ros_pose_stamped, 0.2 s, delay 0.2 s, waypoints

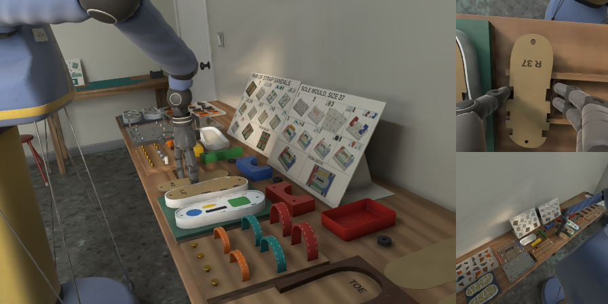R 584 -225 8, -1 -1 -100, -28 96 0, 84, tips 0 -54 177, 15 52 178, -15 53 178. Base. Camera 672 -1405 474, 3 95 -32, 99 -7 -9
pose: {position: {x: 0.5842, y: -0.2245, z: 0.0077}, orientation: {x: 0.141, y: -0.990, z: 0.003, w: 0.003}}
gripper: {position: 0.0835}
thumb: {thumb_x: 0.0000, thumb_y: -0.0539, thumb_z: 0.1766}
index: {index_x: 0.0152, index_y: 0.0517, index_z: 0.1784}
middle: {middle_x: -0.0152, middle_y: 0.0526, middle_z: 0.1782}
base: {forward: 0.0000, left: 0.0000, turn_left: 0.000}

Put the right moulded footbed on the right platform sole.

pose: {position: {x: 0.5847, y: -0.2244, z: 0.0080}, orientation: {x: 0.141, y: -0.990, z: 0.002, w: 0.001}}
gripper: {position: 0.0727}
thumb: {thumb_x: 0.0000, thumb_y: -0.0439, thumb_z: 0.1766}
index: {index_x: 0.0152, index_y: 0.0437, index_z: 0.1784}
middle: {middle_x: -0.0152, middle_y: 0.0446, middle_z: 0.1782}
